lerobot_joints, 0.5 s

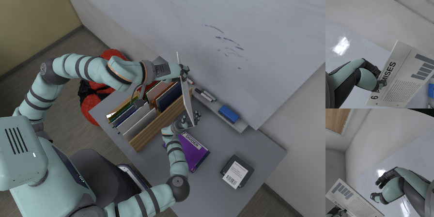R joints 76 38 -90 79 -4 -144 -26, 574 -181 1152, 2 8 100, 80 -60 4, 22, tips 13 22 105, 18 56 105, 3 57 105. L joints 134 24 -74 59 95 -76 58, 566 -136 1371, 51 -2 -86, -73 52 -44, 0, tips 13 -33 104, 19 -44 105, 3 -46 105. Torso joints 251. Base. Camera 308 -381 1872, 26 37 -89, 73 -68 -8
{"right_j1.pos": 76.1, "right_j2.pos": 37.8, "right_j3.pos": -90.1, "right_j4.pos": 79.1, "right_j5.pos": -4.3, "right_j6.pos": -143.5, "right_j7.pos": -25.5, "right_grip.pos": 27, "right_thumb_x.pos": 12.5, "right_thumb_y.pos": 22.1, "right_thumb_z.pos": 104.5, "right_index_x.pos": 18.0, "right_index_y.pos": 56.5, "right_index_z.pos": 105.5, "right_middle_x.pos": 3.2, "right_middle_y.pos": 56.6, "right_middle_z.pos": 105.0, "left_j1.pos": 134.5, "left_j2.pos": 24.3, "left_j3.pos": -74.4, "left_j4.pos": 59.1, "left_j5.pos": 95.4, "left_j6.pos": -75.6, "left_j7.pos": 58.3, "left_grip.pos": 0, "left_thumb_x.pos": 12.8, "left_thumb_y.pos": -33.5, "left_thumb_z.pos": 103.8, "left_index_x.pos": 18.8, "left_index_y.pos": -44.1, "left_index_z.pos": 105.2, "left_middle_x.pos": 3.0, "left_middle_y.pos": -46.5, "left_middle_z.pos": 105.1, "t1.pos": 250.9, "forward.pos": 0.0, "left.pos": 0.0, "turn_left.pos": 0.0}

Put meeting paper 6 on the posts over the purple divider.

{"right_j1.pos": 87.2, "right_j2.pos": 38.5, "right_j3.pos": -96.4, "right_j4.pos": 71.6, "right_j5.pos": -4.9, "right_j6.pos": -142.4, "right_j7.pos": -28.1, "right_grip.pos": 27, "right_thumb_x.pos": 12.6, "right_thumb_y.pos": 21.5, "right_thumb_z.pos": 104.8, "right_index_x.pos": 17.3, "right_index_y.pos": 57.3, "right_index_z.pos": 105.6, "right_middle_x.pos": 3.0, "right_middle_y.pos": 56.9, "right_middle_z.pos": 104.9, "left_j1.pos": 134.6, "left_j2.pos": 24.4, "left_j3.pos": -74.3, "left_j4.pos": 59.2, "left_j5.pos": 95.4, "left_j6.pos": -75.7, "left_j7.pos": 58.4, "left_grip.pos": 0, "left_thumb_x.pos": 17.1, "left_thumb_y.pos": -49.3, "left_thumb_z.pos": 97.1, "left_index_x.pos": 16.5, "left_index_y.pos": -33.1, "left_index_z.pos": 99.8, "left_middle_x.pos": 3.5, "left_middle_y.pos": -41.7, "left_middle_z.pos": 103.0, "t1.pos": 250.4, "forward.pos": 0.0, "left.pos": 0.0, "turn_left.pos": 0.0}
